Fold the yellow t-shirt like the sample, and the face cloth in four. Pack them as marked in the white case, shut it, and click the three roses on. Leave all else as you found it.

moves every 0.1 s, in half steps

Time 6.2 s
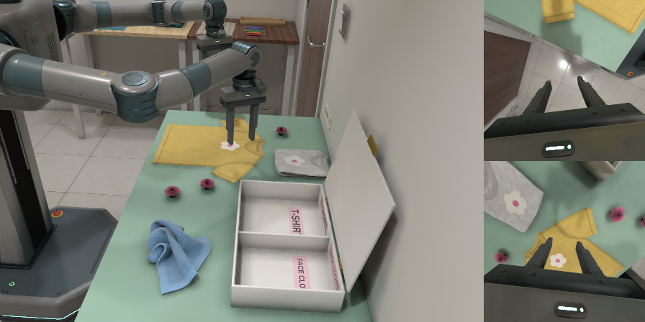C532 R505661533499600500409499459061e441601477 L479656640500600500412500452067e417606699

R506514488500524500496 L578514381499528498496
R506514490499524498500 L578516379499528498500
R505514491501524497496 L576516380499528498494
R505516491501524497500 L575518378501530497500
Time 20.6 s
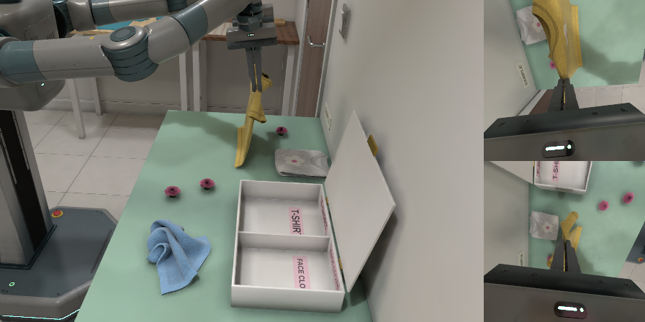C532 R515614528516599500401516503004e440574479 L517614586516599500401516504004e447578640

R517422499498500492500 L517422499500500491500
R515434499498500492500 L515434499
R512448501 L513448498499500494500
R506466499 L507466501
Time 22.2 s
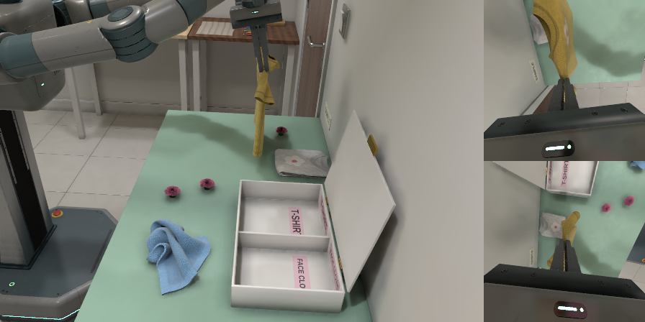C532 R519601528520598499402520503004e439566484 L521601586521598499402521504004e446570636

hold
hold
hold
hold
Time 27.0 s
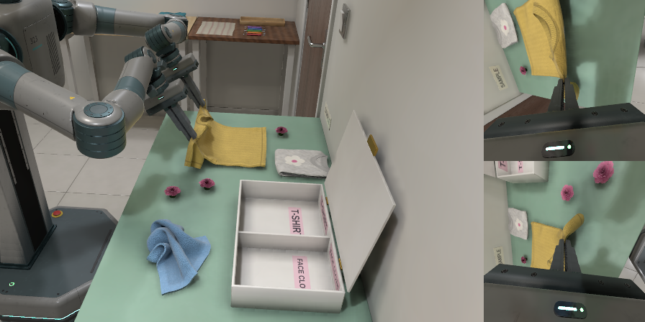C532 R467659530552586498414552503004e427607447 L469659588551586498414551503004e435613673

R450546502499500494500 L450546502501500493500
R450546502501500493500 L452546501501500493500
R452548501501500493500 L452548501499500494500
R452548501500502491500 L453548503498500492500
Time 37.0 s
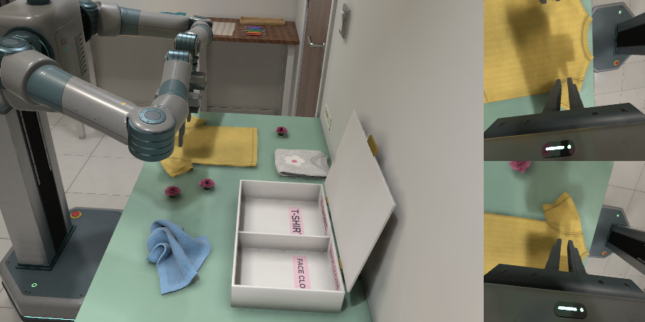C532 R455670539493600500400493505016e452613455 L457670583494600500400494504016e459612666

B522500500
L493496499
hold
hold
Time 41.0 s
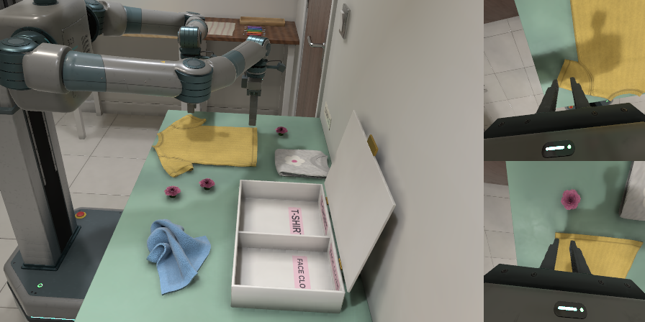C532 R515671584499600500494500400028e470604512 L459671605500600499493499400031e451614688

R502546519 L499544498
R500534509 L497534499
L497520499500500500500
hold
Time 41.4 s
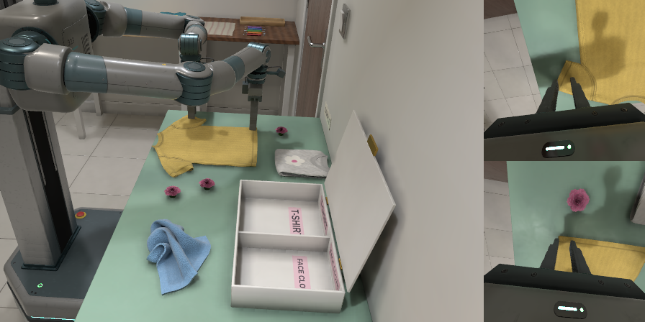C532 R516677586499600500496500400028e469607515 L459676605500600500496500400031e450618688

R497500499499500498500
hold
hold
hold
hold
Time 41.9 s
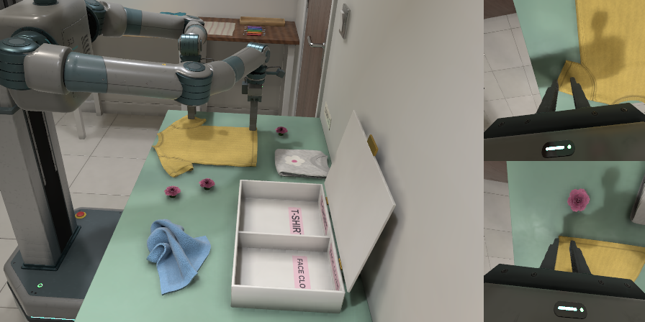C532 R516677586500600500496500400028e469607515 L459677605500600500496500400031e450618688

R498496496 L498498496
R497496495 L500498496
hold
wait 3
R498502496 L496502497
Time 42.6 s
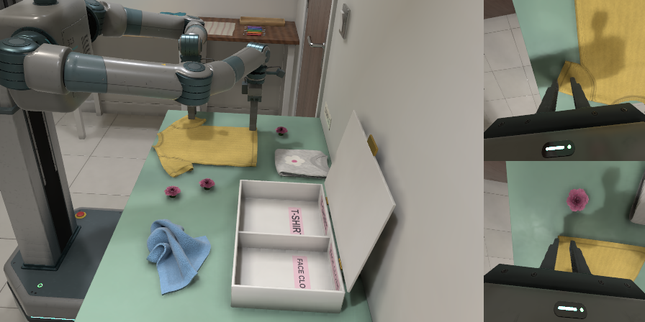C532 R516677586500600500496500400028e469607514 L459677604500600500496500400031e450618688

R497510495 L496510497
R497518495 L496518497
R497520495 L499522498
R498510496 L499520498
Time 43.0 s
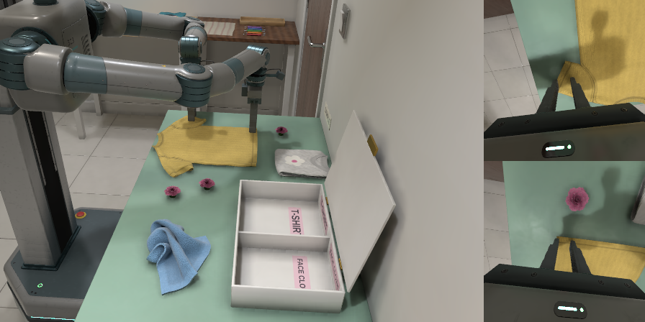C532 R516679585500600500496500400028e469608514 L459679604500600500496500400031e450620688

R499500498 L497516499
L497510499
R497498499
R497502499500500500493 L499506498500500500493
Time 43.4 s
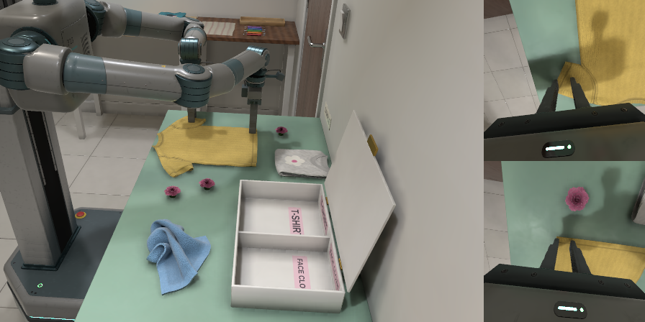C532 R516679585500600500496500400028e469608514 L459680604500600500496500400031e449620688

R498504496 L498504496
R498504496500500500490 L497502495500500500491
R499502494
R499502494500500500497 L497502493500500500497
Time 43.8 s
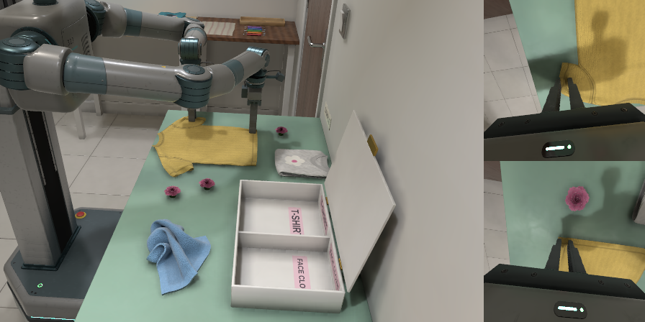C532 R516680585500600500496500400016e469609514 L459680604500600500496500400018e450620687

R498502492 L498504492
R497502493500500500495 L498504492500500500494
R497502493 L498502492
R497502493500500500497 L498502492500500500497
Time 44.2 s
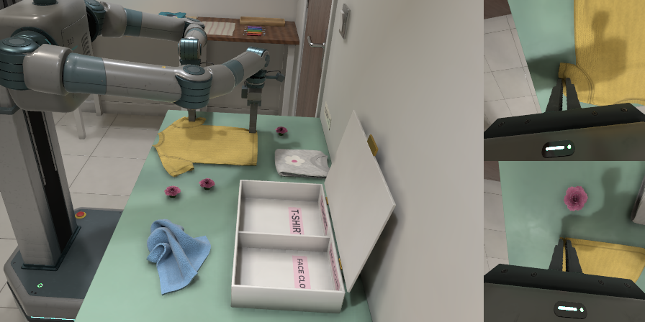C532 R516680584500600500496500400007e469609513 L459680603500600500496500400009e450620687

R498504492 L498504490
R498504492
R498504492 L498502492
R498502492 L497504493
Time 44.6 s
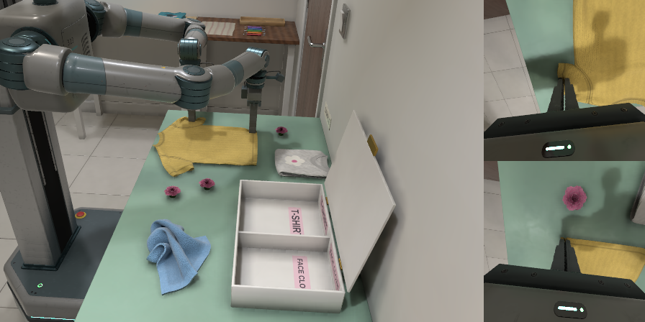C532 R516680584500600500496500400002e469609512 L459680602500600500496500400004e451621686

hold
R499504494
hold
hold
R498500496503500501500 L498494496501500502500
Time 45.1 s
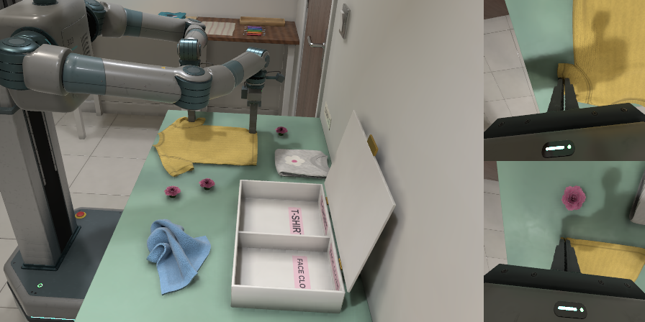C532 R516680583500600500496500400002e469609512 L459680602500600500496500400004e451621685

R497498495507500501500 L497486495503500501500
R497492495511500499500 L498472492505500502500
R498488492513500500500 L498460487509500500500
R497482493515500499500 L499450483511500499500e537458462
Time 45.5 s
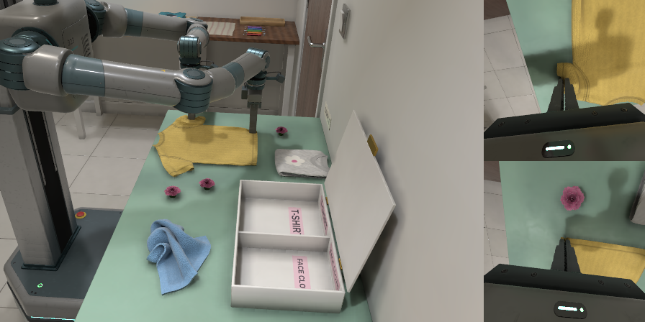C532 R516679583500600505496505400002e469609508 L459676601500600503496503400004e453619683

R498480490518500500500 L498448477513498498500e547436454
R497480488520500500500 L497448470513498500500e551420445
R498480486520500500500 L496450464513500500500e551416440
R499480483520500500500 L497454457512500501500e549412435
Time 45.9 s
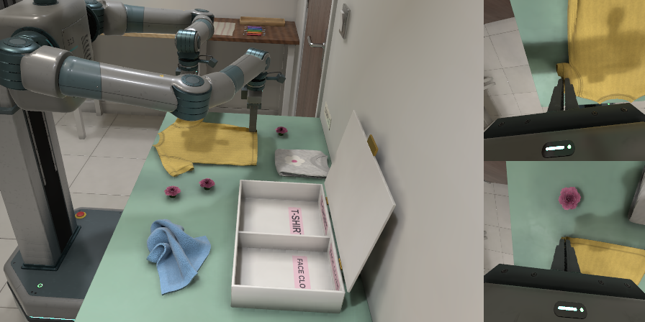C532 R516676581500599515496515401002e469610500 L459668597500599510496510401004e461608675

R499480483518500500500 L496458455512500501500e544416430
R497482484518500500500 L497462453511500499500e540432426
R497484484517500499500 L498466450511500499500e538436422
R498486481517500499500 L497472446511500499500e534436417
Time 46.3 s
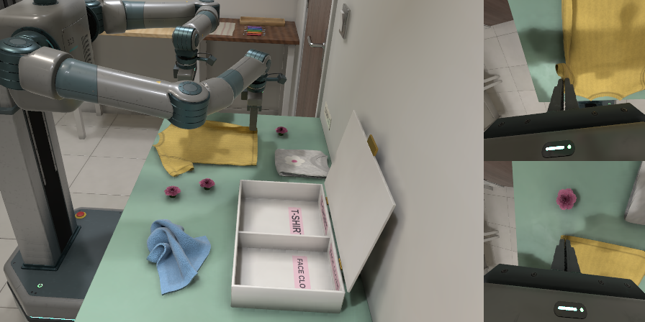C532 R515674579501597524496524403002e468612492 L459663589500599516496516401004e467596664

R497488479515500499500 L498476444511500499500e530442415
R499490479516500501500 L497480442511500499500e528460414
R497492479516500501500 L495486443511500499500e524478411
R499492479517500499500 L497490442511500499500e521470415
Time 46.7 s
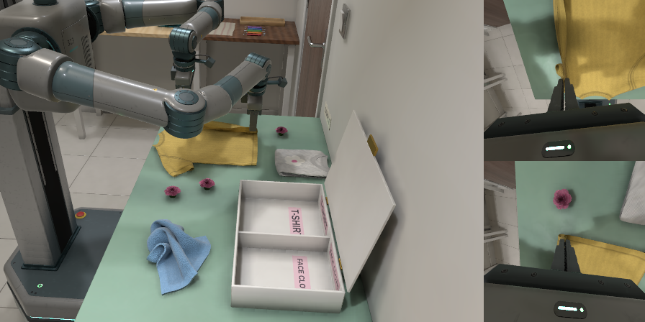C532 R515672576501595532496532405002e467614485 L459660580500598522496522403004e472589650

R497494479517500499500 L497494442511500499500e517460410
R497496479517500499500 L497500442511500499500e514462407
R497496479515500499500 L497502442511500499500e512478413
R498498481515500499500 L497506442511500499500
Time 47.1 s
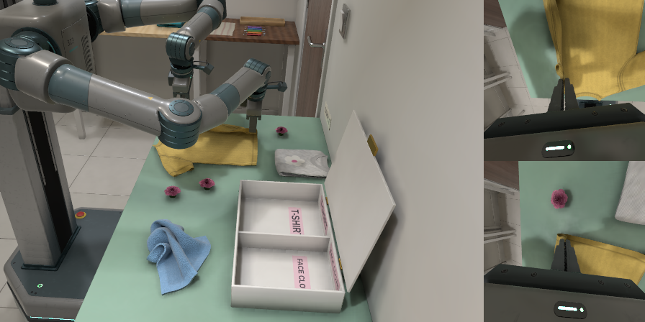C532 R515672572502592540496540409002e465617477 L458660571501596528496528404004e474583636

R498500481518500500500 L498512444511500499500
R498504481518500500500 L496516444511500499500
R498504481518500500500 L495522447511500499500
R499506483517500499500 L497528451513500498500e500502416
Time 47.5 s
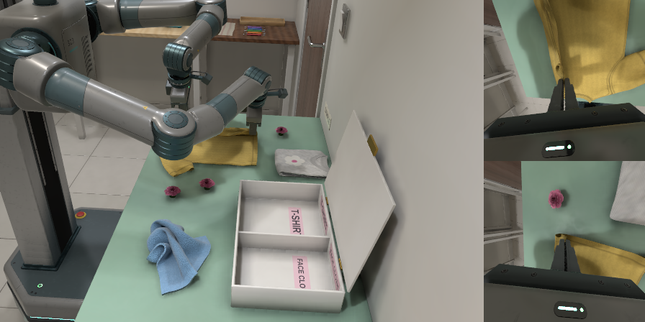C532 R515673570501587549496549413002e462621471 L458663563501594534496534406004e475584623

R498508486517500499500 L496534455513500498500e496492411
R497510488520500500500 L497540461513500498500e495496418
R498512490520500500500 L498544468513500498500e494512427
R498514492520500500500 L497546475511500499500
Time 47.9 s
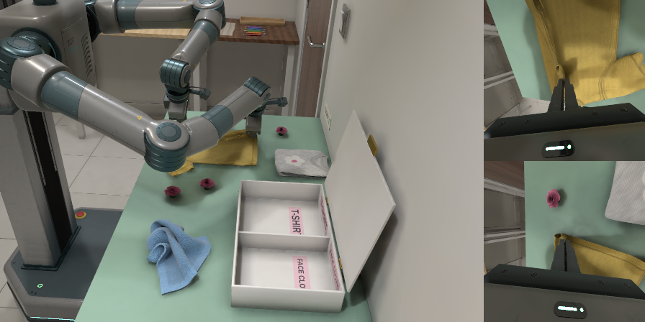C532 R515675567502582557497557418002e458626466 L458669556501591541497541409004e474583610

R500514496517500499500 L498544481511502499500
R498512496515500499500 L498538487509502500500
R497510499513500498500 L497532495508500498500
L499520498
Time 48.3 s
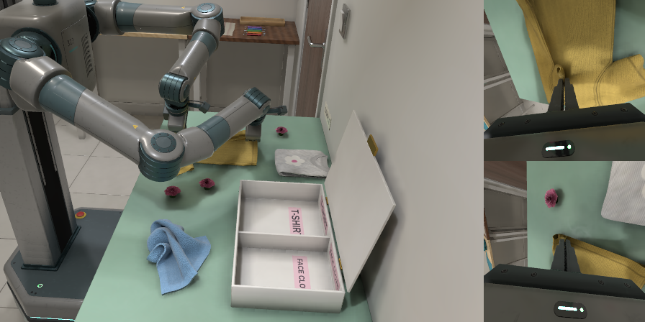C532 R515677567502577564497564423002e455631462 L458675554501589546496546411004e474588602

L498510501502500499500
hold
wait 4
R497498504
R498498505 L498500505
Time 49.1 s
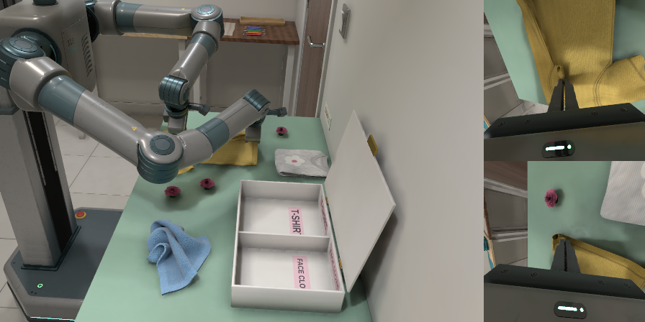C532 R515677567503576564497565424002e455632462 L458676554502589546496546411004e474589601

hold
hold
hold
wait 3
R498496501496500502500 L497496499498500501500
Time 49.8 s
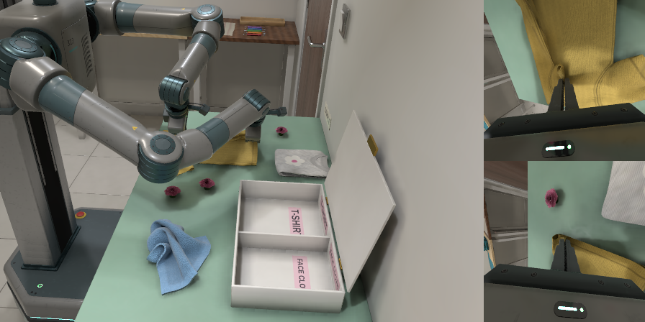C532 R515677567503576564497565424002e455632462 L458676555502589546496546411004e474589602

R499496498492500502508 L498496496496500500507
R498494496485500501500 L497496495491500500500
R497494493480500500505 L498496492487500500506
R498494490474502501500 L497496488482500500500
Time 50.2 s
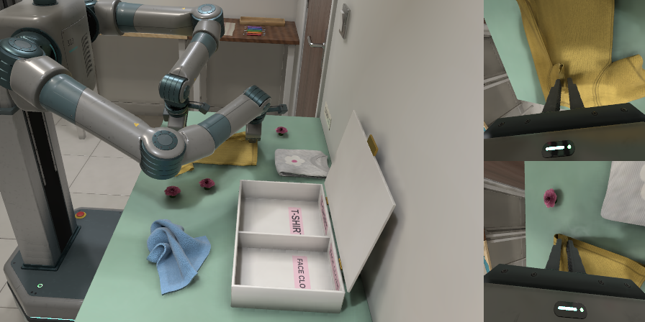C532 R515677566502580560497560420015e457629463 L457676554501590543496543410017e474589603

R497496488471502500503 L496496486478500500503
R497496488470500501500 L498498486476500500500
R498498487470500501500 L496500486476500500503
R498498487470500501500 L497502484474500501500
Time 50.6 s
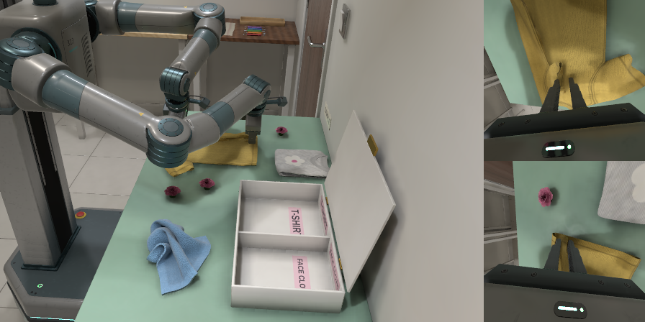C532 R515676564501588547496547412018e460623467 L457676551501595532496532405023e475589609

R498500487469500499505 L497502484474500501500
R498498486469500499500 L496502482474500501500
R497500484470500501500 L497500479476500500503
R497498479470500501500 L494498474476500500500
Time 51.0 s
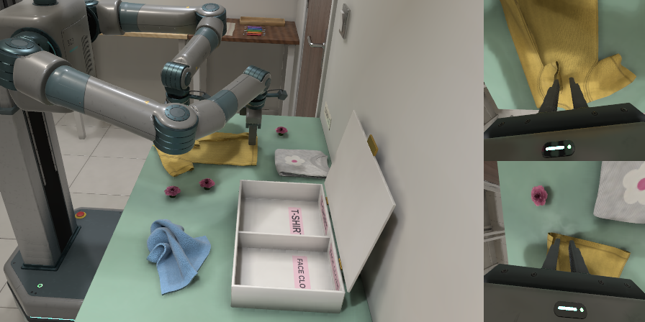C532 R515676562501595532496532405023e463617472 L457677549500598519496519402026e475591616

R497500475470500501504 L494498469478500500500
R497498470470500501500 L493498466478500500500
R497498466470500501500 L494496463478500500503
R497496461471500500500 L495494461480500500500
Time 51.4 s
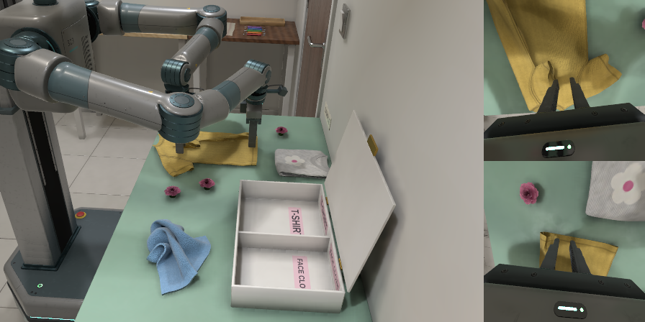C532 R515677558500599516495516401027e466612477 L456676543500600507496507400029e476593619

R497492457476500500500 L495490458485500501500e500506496
R496484449480500500500e504486505 L497480451e499492474
R496476440487500500500e499478479 L497468446496500500503
R495472434489500501500 L497462442
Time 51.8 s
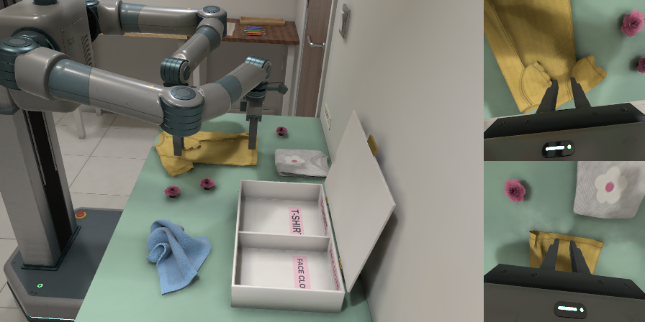C532 R514675551500600505496505400027e466609477 L456674536500600501496501400032e476593617

R496474431491500500500 L497462442
R495480434 L496472440
R496488436496500500500 L497482442
R496498440 L498494444
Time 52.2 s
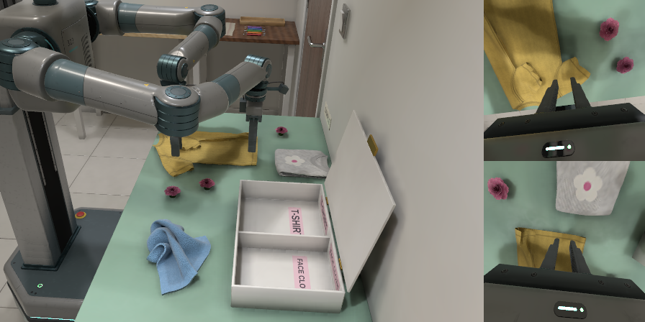C532 R514672540500600501495501400027e465606470 L455669527500600500496500400032e475590608

R496502444 L499498447
R496504455498500501500 L500498453
R497504466 L500498462
R497504479
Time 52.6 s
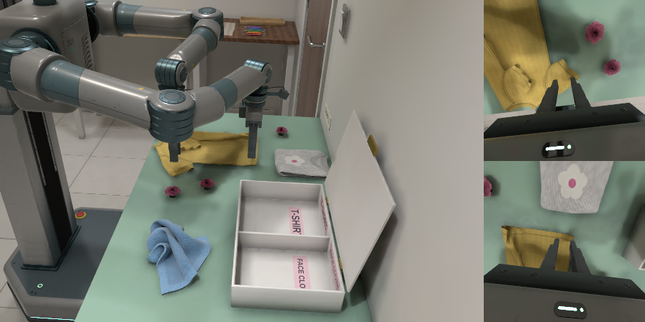C532 R513673532500600500495500400027e463606464 L455669519500600501496501400032e473591601

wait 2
R498498501
L498498501
hold
R498498501 L498500501
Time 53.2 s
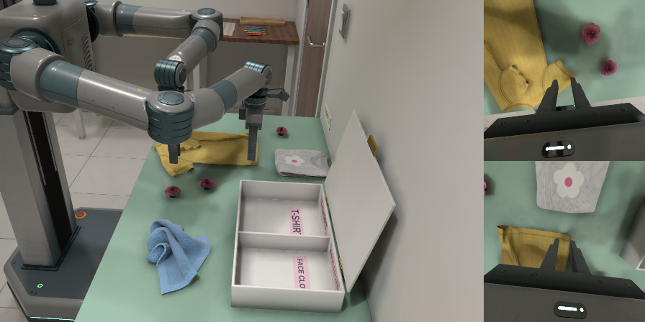C532 R513673530499600500496500400027e462606463 L455669518500600500496500400032e473591600

R498504501 L496512497
R498512501 L497524493
R500518500499498498500 L496536491
R500520500 L498538490
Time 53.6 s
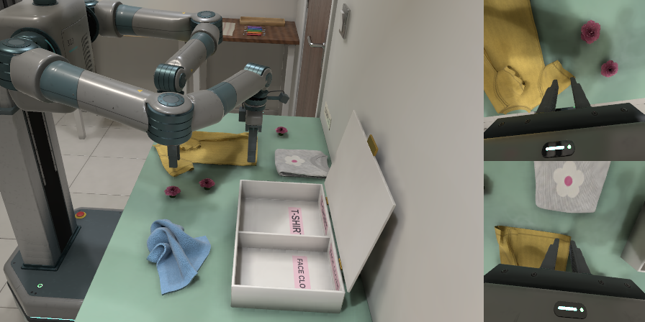C532 R513675530500600500496500400027e462607463 L455673516500600500496500400032e473593598

L497528493
R499506503 L496516497
hold
L498500501
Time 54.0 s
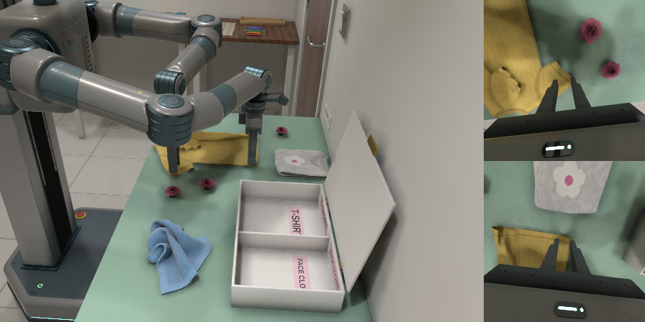C532 R514677530500600500496500400027e462608463 L455676516500600500496500400032e473596597

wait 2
R498502501 L498504501
R496510502 L498514501
R496514502 L499522503
L499526503
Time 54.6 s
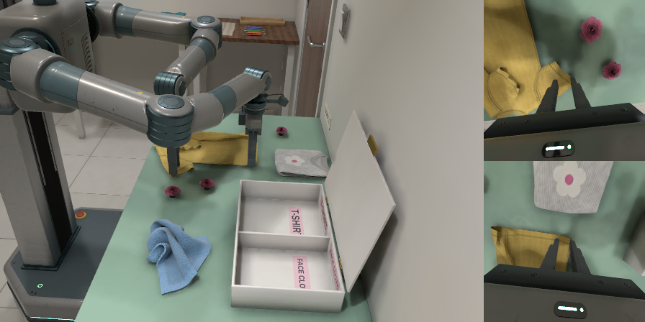C532 R514678530500600500496500400027e462609463 L455678515500600500496500400032e473597597

L499522503
L498516501
L498512501
R499500503 L498508501
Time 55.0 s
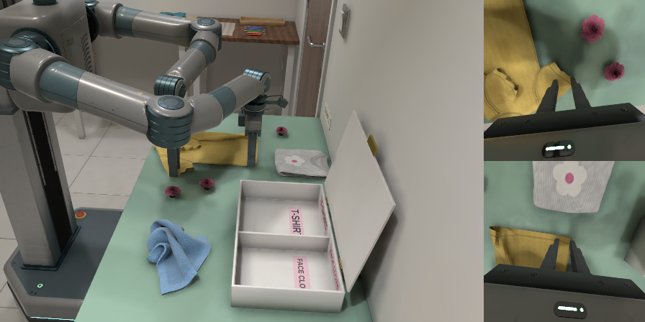C532 R513679530500600500496500400027e462609463 L455680515500600500496500400032e473598597

R501502502500500500496 L497506504500498500491
R499504503 L498504505
R500502504500500500491 L499504507500500500496
R498500505 L497502508
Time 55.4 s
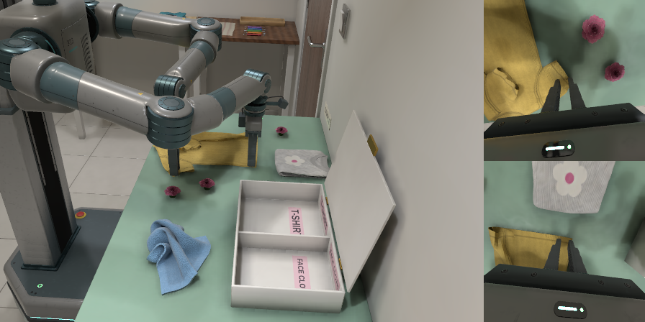C532 R514679530500600500496500400018e462609463 L455680516500600500496500400020e473598597

R499500507500500500493 L497502508500500500494
R499500507 L497504508
R499502507500500500497 L497504508500500500495
L498502510
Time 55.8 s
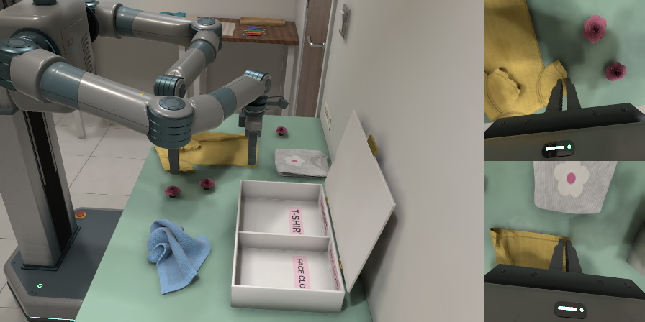C532 R514680531500600500496500400007e462610464 L455680516501600500496500400009e473598598

R498502505500500500497 L498502510500500500497
R498502505 L498504510
R499502507 L498504510500500500495
R497502508
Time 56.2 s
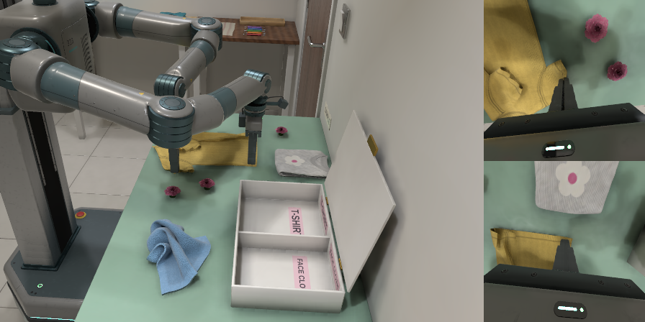C532 R514680532500600500496500400000e462610464 L455680517501600500496500400002e473598599

hold
L499504507
hold
R499504503
hold
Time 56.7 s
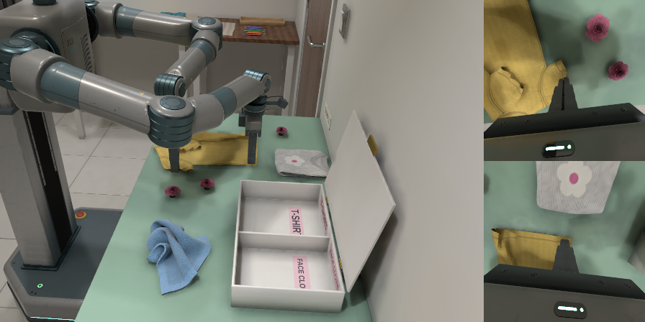C532 R514680532500600500496500400000e462610465 L455680518501600500496500400002e473598599

hold
hold
R498494501
R498488501500502500519
R498486501
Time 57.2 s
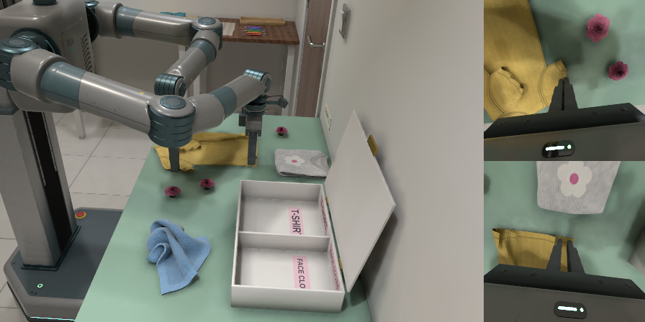C532 R514679533500600500496500400019e462610465 L455680518500600500496500400002e473598600

R496486500500502500525
hold
R494494501
hold
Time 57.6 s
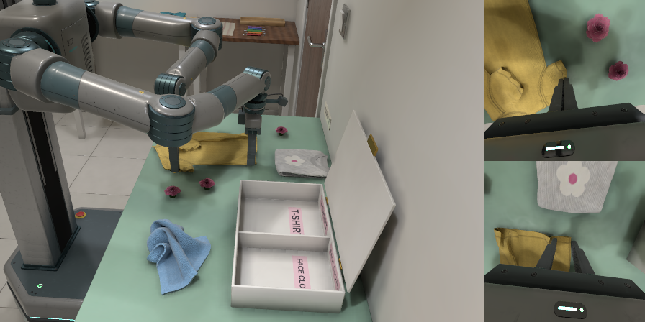C532 R513678532500600500495500400038e462609464 L455680518501600500496500400002e473598600

hold
R498498501
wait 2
R497502504500500500497
R498508510
R497510512
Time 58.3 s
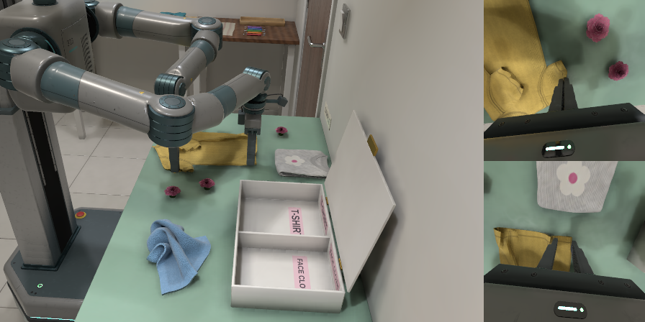C532 R513678533500600500495500400035e462609464 L455680518501600500496500400002e473598600

R499508512
R499506507
hold
hold
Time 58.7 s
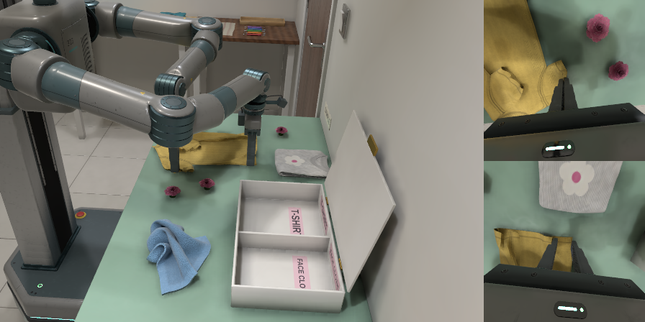C532 R513680534500600500495500400035e463610466 L455680518501600500496500400002e473598600

R498502501
R498502501500500500497
R498504501
hold
hold
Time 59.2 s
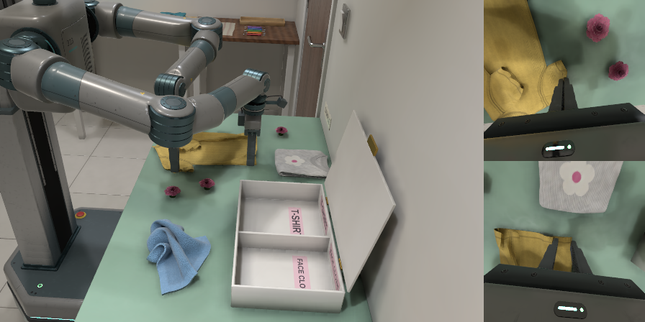C532 R513680534500600500495500400032e463610465 L455680518501600500496500400002e473598600

R498504501500500500495
hold
hold
hold
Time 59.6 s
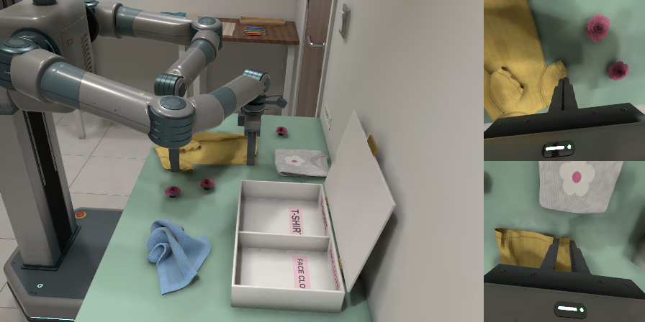C532 R513680534500600501495501400027e462610465 L455680518501600500496500400002e473598600

R498504501497500499497
hold
hold
hold
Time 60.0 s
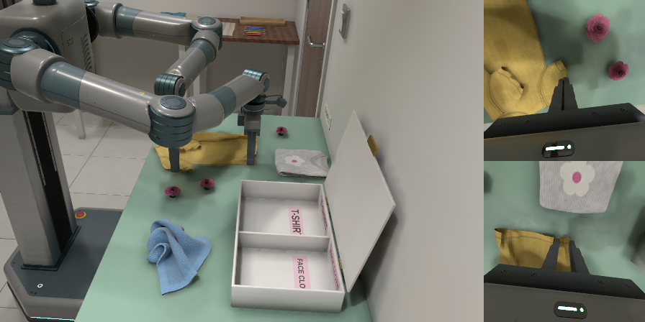C532 R513680534501600500496500400024e463610465 L455680518501600500496500400002e473598600

R497506499500500500496
R497504499
hold
R497504499498500501500
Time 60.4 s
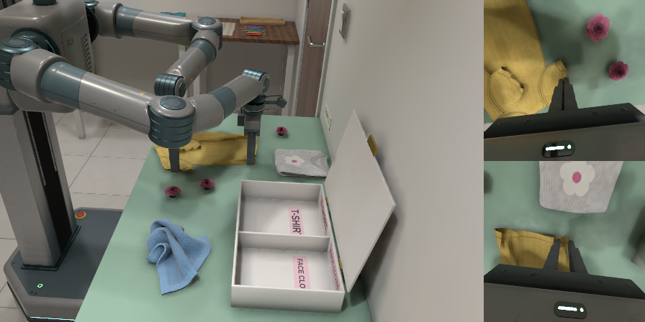C532 R513680534501600501496501400020e462610465 L455680518501600500496500400002e473598600

R498504501498500501496
hold
hold
hold
R497506499498500501497
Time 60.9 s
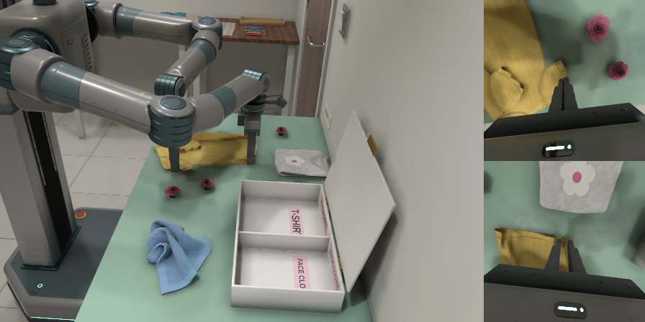C532 R513680534500600500496500400017e463610465 L455680518501600500496500400002e473598600

R497504499
hold
hold
R499504498500500500496
hold
